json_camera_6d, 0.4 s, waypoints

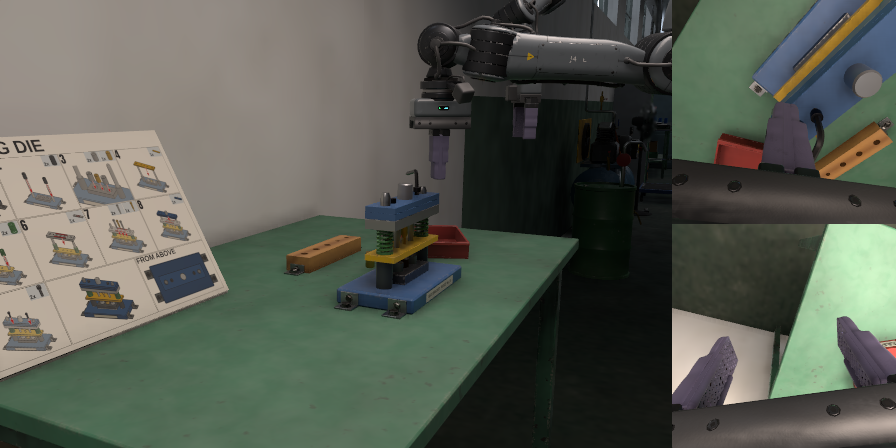R 461 -223 1606, 0 98 18, -3 18 -98, 94. L 175 -89 1120, 0 98 18, -100 1 -8, 0. Base. Camera 1160, 0 -98 -18
{"right": {"position": [0.461, -0.223, 1.606], "rotation": [0.999, 0.008, -0.034, -0.035, 0.180, -0.983], "gripper": 0.094}, "left": {"position": [0.175, -0.089, 1.120], "rotation": [0.082, 0.177, -0.981, -0.997, 0.011, -0.081], "gripper": 0.000}, "base": [0.000, 0.000, 0.000]}

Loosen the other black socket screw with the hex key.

{"right": {"position": [0.461, -0.223, 1.606], "rotation": [0.999, 0.009, -0.034, -0.035, 0.180, -0.983], "gripper": 0.094}, "left": {"position": [0.168, -0.093, 1.141], "rotation": [0.082, 0.178, -0.981, -0.997, 0.014, -0.081], "gripper": 0.000}, "base": [0.000, 0.000, 0.000]}
